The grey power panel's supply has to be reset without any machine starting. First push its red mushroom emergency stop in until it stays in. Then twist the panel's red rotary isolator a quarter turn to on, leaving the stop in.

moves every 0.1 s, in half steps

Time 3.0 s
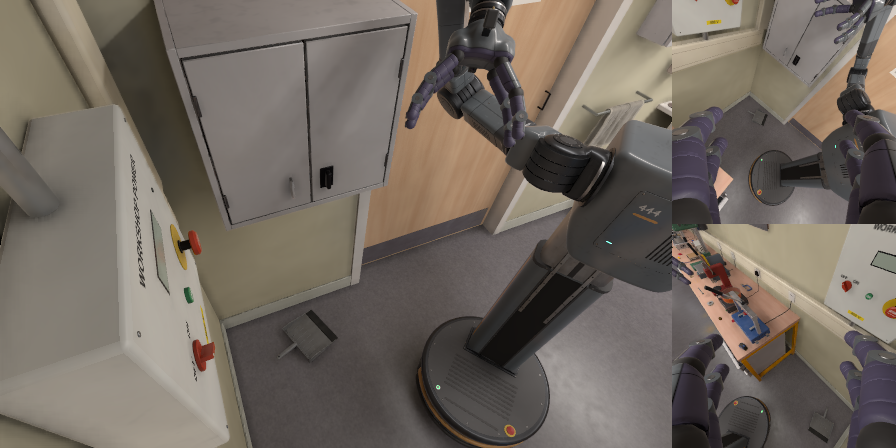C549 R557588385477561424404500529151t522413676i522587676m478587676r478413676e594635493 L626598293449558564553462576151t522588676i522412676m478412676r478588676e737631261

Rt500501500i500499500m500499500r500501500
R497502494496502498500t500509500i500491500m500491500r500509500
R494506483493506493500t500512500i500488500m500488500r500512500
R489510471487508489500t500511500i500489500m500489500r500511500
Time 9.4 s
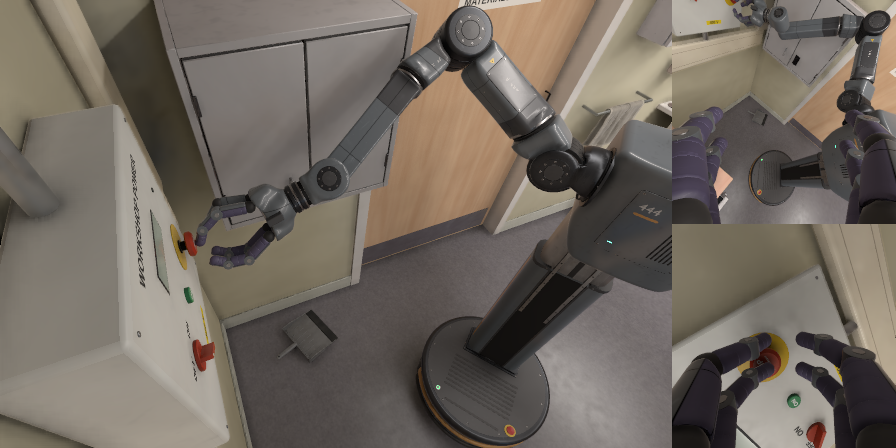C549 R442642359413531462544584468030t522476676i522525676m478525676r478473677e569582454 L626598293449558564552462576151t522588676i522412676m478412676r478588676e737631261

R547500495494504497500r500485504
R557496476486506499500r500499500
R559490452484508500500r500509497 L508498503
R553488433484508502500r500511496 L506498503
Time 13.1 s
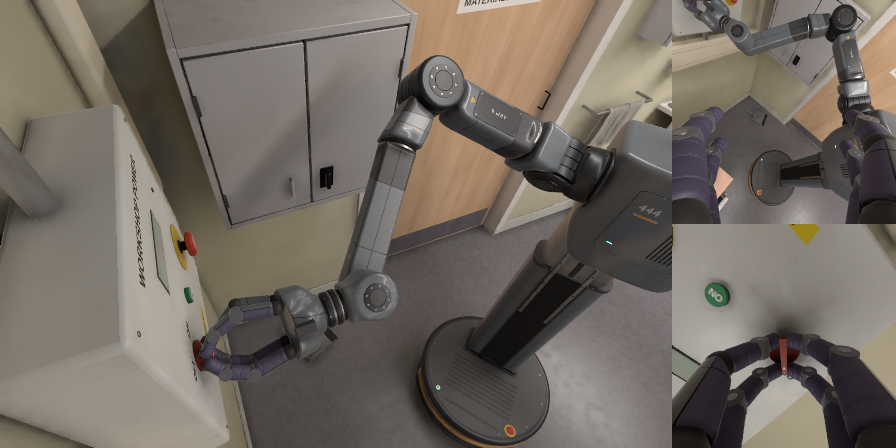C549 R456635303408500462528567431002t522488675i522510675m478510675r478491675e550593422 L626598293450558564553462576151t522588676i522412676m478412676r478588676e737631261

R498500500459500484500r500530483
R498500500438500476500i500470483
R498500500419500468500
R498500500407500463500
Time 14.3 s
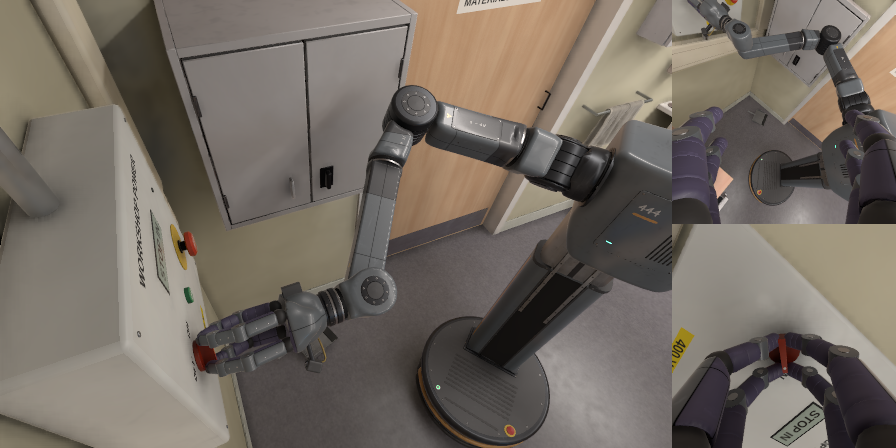C549 R456634304408500462525424440002t522487675i522509675m478511675r478492675e544614430 L626598293450558564553462576151t522588676i522412676m478412676r478588676e737631261

Ri500472484r500528484
hold
R500500496t501517492i500478489m500475488r500522489
R502500498t500506498i500492497m500491497r500508497
R504500498t500499500i500501500m500501500r500499500
R512500501t500498500i500502500m500502500r500498500
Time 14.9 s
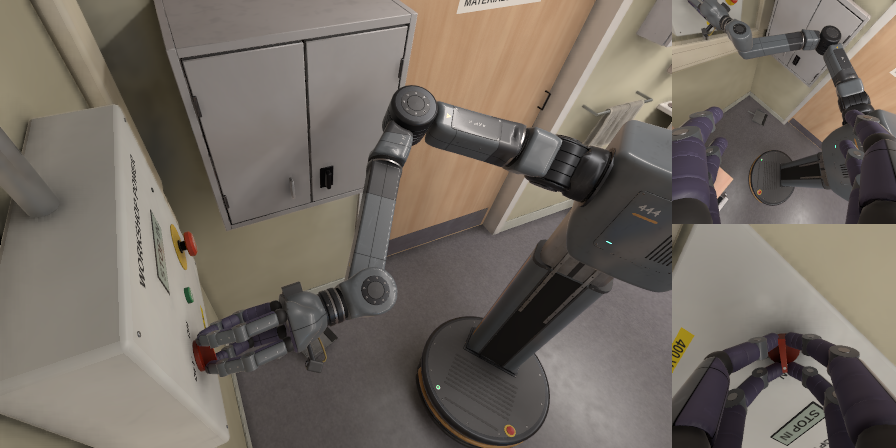C549 R456634304408500462525424440006t522485676i522510676m478512676r478489676e544614431 L625598293449558564553462576151t522588676i522412676m478412676r478588676e737631261

R521500506t500497499i500503499m500503499r500497499
R539500514t500497499i500504499m500503499r500497499
R552498521t500488500i500514500m500513500r500485500
R558498524t500484501i500519501m500518501r500480501
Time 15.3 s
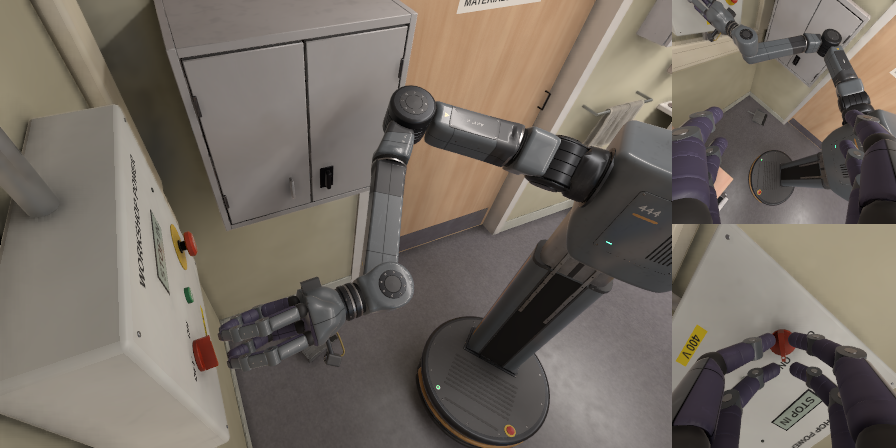C549 R465634307408500462525424440022t522477676i522518675m478519676r478482675e545617435 L626598292450558564553462576151t522588676i522412676m478412676r478588676e737631261

R556500524t500487501i500517501
R548500521m500509500
R539502516
R527500511
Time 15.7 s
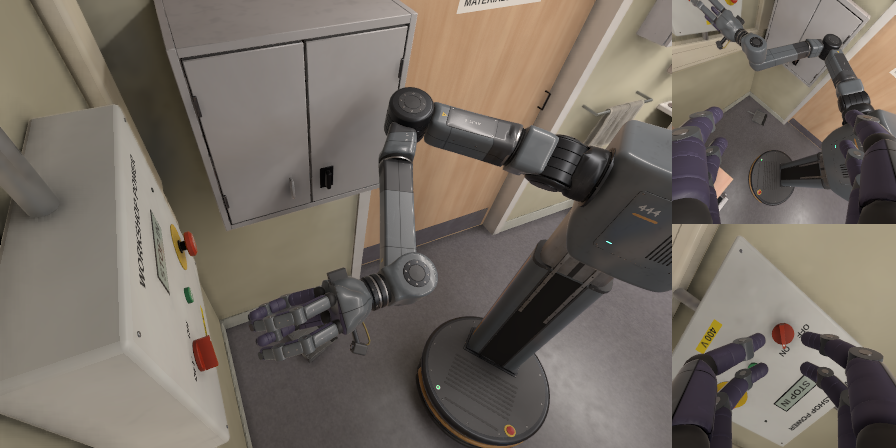C549 R475635311408500462525424440045t522468676i522532676m478531676r478468676e546622442 L625598293450558564553462576151t522588676i522412676m478412676r478588676e737631261

R518500506
R508500503
hold
R500500500
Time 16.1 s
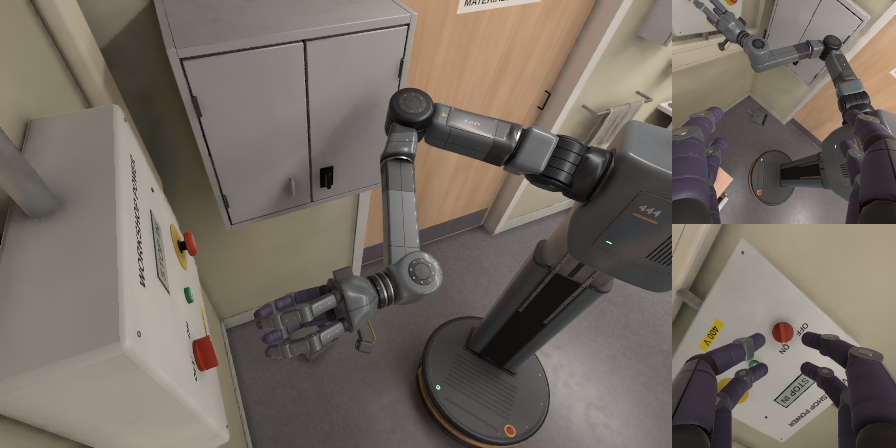C549 R477635312408499462525424440045t522468676i522532676m478532676r478468676e547623443 L626598293449558564553462576151t522588676i522412676m478412676r478588676e737631261

hold
hold
hold
hold
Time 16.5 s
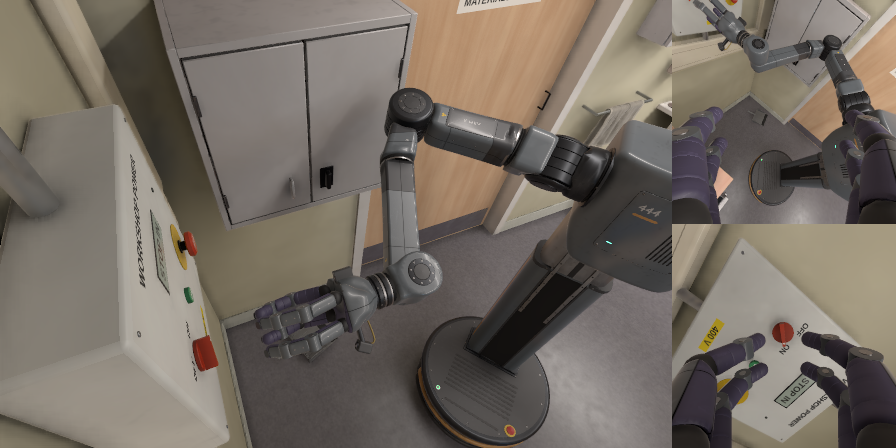C549 R477635312408499462525424440045t522468676i522532676m478532676r478468676e547623443 L626598293450558564553462576151t522588676i522412676m478412676r478588676e737631261

hold
hold
hold
hold
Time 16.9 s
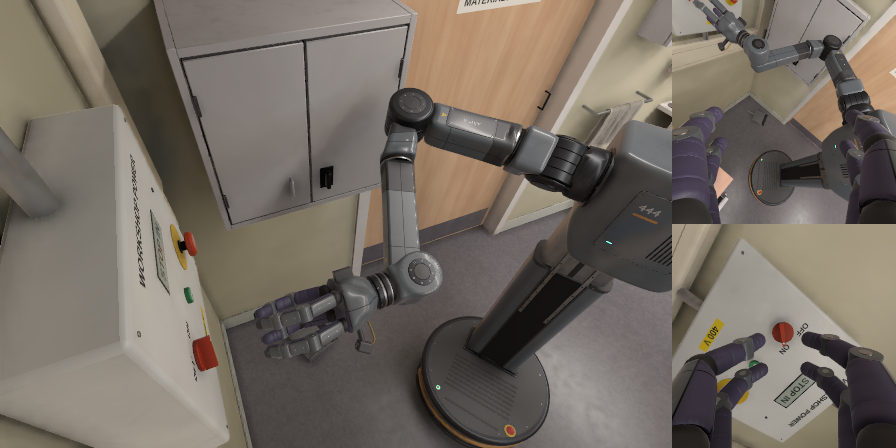C549 R477635312408499462525424440045t522468676i522532676m478532676r478468676e547623443 L626598293450558564553462576151t522588676i522412676m478412676r478588676e737631261

done
